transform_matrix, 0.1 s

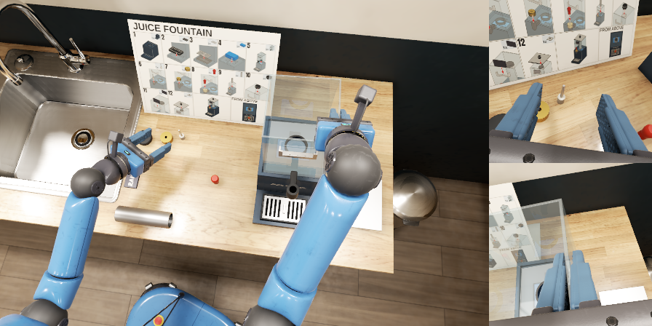R 813 -148 375, 69 23 -68, 35 -93 5, 8. L 649 263 138, 85 -15 -50, -17 -99 0, 64. Base. Camera 463 -135 992, 27 17 -95, 47 -88 -2
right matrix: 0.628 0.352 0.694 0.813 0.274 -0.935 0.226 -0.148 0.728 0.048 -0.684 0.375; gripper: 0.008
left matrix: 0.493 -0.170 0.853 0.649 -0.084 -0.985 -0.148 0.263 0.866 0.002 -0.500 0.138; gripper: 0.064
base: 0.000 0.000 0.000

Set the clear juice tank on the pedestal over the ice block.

right matrix: 0.630 0.351 0.693 0.811 0.265 -0.936 0.233 -0.148 0.730 0.037 -0.682 0.373; gripper: 0.000
left matrix: 0.493 -0.170 0.853 0.648 -0.084 -0.985 -0.148 0.263 0.866 0.001 -0.500 0.139
